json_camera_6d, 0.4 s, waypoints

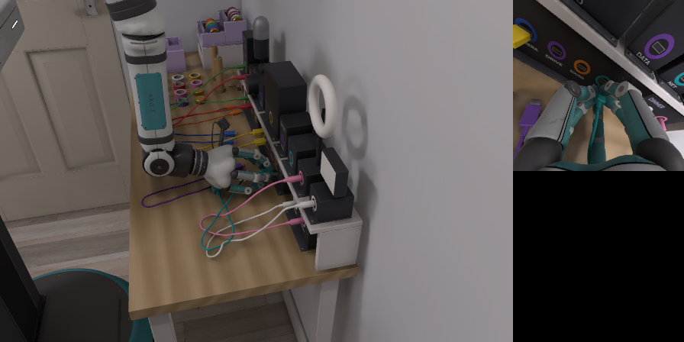R 20 5 1043, 92 14 36, 11 80 -59, 8, tips 0 -13 145, 14 -4 145, 7 11 145, -7 8 143, -10 -3 144. Base. Camera 682, -2 -80 -60
{"arm": {"position": [0.020, 0.005, 1.043], "rotation": [0.375, -0.582, -0.722, 0.108, 0.801, -0.589], "gripper": 0.008, "thumb": [0.000, -0.013, 0.145], "index": [0.014, -0.004, 0.145], "middle": [0.007, 0.011, 0.145], "ring": [-0.007, 0.008, 0.143], "little": [-0.010, -0.003, 0.144]}, "base": [0.000, 0.000, 0.000]}

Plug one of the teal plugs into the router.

{"arm": {"position": [-0.002, 0.003, 1.012], "rotation": [0.376, -0.581, -0.722, 0.107, 0.801, -0.589], "gripper": 0.014, "thumb": [0.000, 0.009, 0.130], "index": [-0.018, 0.006, 0.120], "middle": [-0.011, -0.015, 0.121], "ring": [0.010, -0.014, 0.121], "little": [0.019, 0.006, 0.120]}, "base": [0.000, 0.000, 0.000]}
